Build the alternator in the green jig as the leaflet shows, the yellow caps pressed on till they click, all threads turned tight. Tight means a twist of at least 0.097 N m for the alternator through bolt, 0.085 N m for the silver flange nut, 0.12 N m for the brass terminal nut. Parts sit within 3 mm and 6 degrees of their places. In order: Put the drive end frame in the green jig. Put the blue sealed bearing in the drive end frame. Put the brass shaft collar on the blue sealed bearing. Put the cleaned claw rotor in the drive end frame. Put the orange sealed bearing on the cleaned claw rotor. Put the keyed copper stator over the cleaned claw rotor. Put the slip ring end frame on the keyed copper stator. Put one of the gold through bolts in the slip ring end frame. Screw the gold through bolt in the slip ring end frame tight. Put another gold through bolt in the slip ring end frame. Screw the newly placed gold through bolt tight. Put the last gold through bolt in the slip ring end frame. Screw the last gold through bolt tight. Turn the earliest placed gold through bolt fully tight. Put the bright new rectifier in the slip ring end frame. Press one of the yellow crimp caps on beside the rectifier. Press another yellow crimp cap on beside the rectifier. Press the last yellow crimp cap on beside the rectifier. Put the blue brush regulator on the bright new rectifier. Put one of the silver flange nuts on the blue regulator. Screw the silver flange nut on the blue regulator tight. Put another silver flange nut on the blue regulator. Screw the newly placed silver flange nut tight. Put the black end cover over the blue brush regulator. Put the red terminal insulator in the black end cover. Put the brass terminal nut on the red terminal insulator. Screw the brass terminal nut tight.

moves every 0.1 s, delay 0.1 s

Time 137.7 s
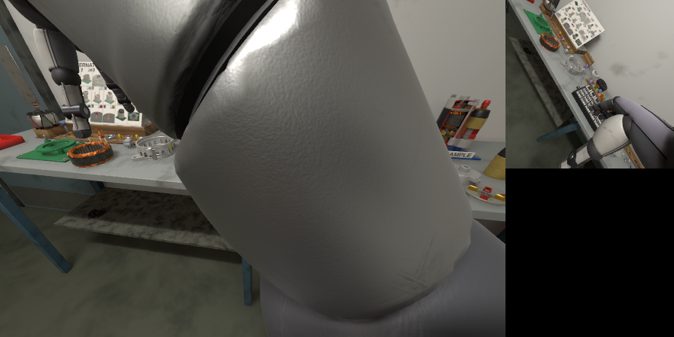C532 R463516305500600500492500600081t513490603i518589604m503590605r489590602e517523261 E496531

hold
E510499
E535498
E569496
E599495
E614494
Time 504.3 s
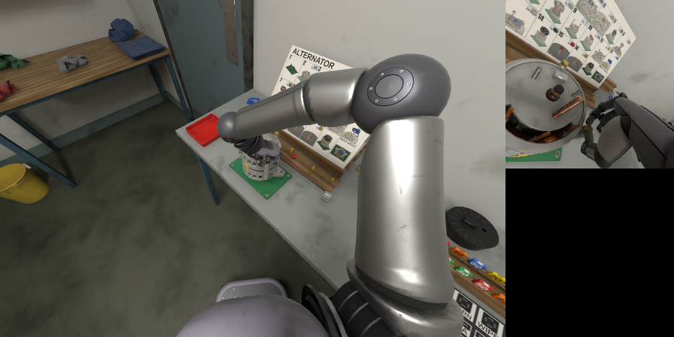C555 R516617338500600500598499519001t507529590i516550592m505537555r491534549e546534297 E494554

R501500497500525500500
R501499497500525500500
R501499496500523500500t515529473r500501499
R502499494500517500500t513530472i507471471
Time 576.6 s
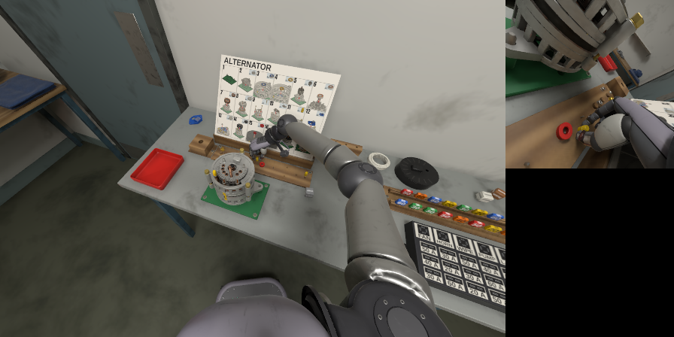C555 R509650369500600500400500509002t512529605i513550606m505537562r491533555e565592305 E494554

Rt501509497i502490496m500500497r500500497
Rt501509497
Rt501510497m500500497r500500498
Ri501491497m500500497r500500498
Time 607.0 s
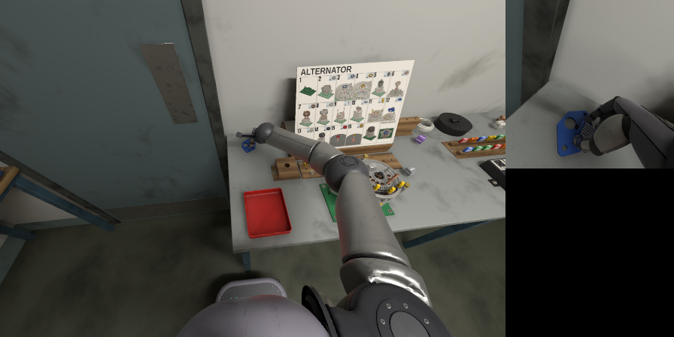C555 R502651391468595504513500599014t513521605i513558606m505536562r491533555e557589308 E494554

Rt502521493i503480493m500500497
Rt502521492i503479492r500500497
Rt502522492i503479492m500500497
Rm500500497r500500498
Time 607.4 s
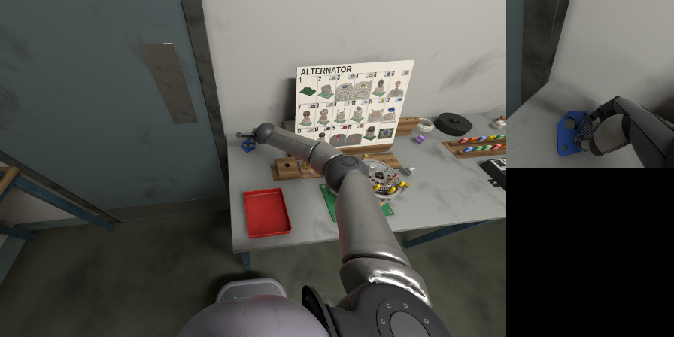C555 R502651391468595504513500599012t513522604i513557605m505537559r491533553e557589308 E494554

Ri503479493r500500498
Rt502522493m500500497r500500498
hold
Rm500500498r500501498
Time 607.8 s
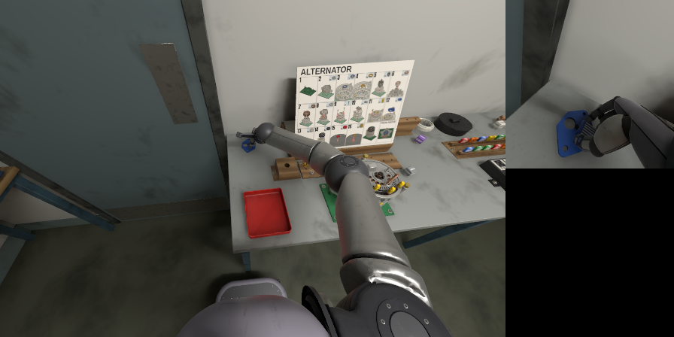C555 R502651391468595504513500599012t513523604i514557605m505537556r491533551e557589308 E494554

Rm500500498r500501498
R500493499
R500483498
R505469495501497500500m500501499r500501498
R513455490501492500500
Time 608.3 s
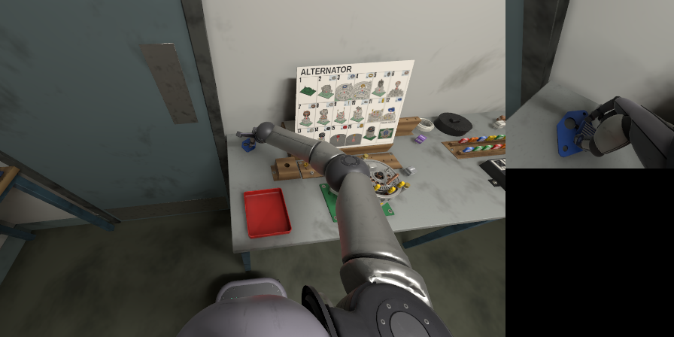C555 R502650391468595504513500599012t512523604i514557605m505537554r491534549e558588308 E494554

R527450483500485500500e545478489
R539451475500478500500e556480480
R547457469499473500500e558487474
R552460466500471500500
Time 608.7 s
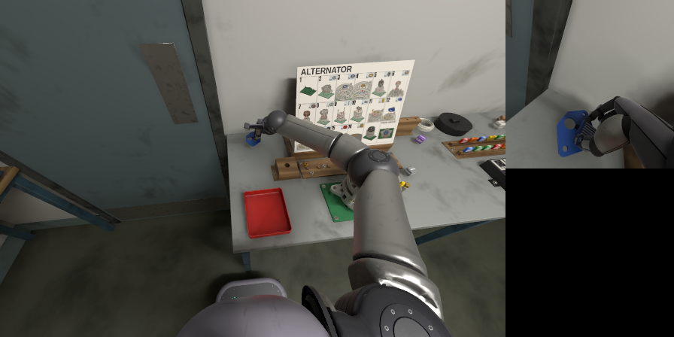C555 R509636386468595500500500600012t512523604i514557605m505538553r491535547e570581305 E494554

R553463465500470500500
R554464465500469500500
R553464465500469500500
R554464465500468500500
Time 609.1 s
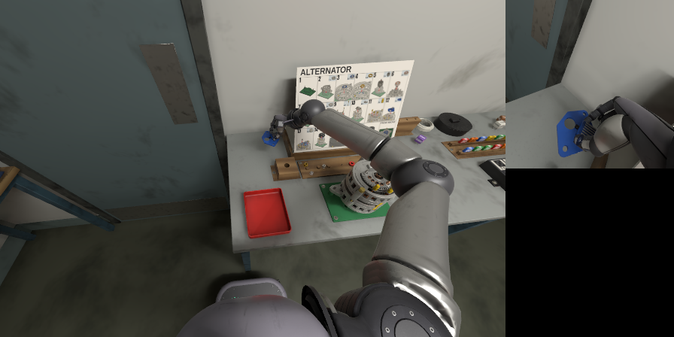C555 R526624376470595490468500595012t512523604i514557605m505538553r491535547e587578295 E494554

R554464465500469500500t503521493r500501500
R554464465499469500500e519495478
R554466464499468500500e514497482
R555469463499467500500
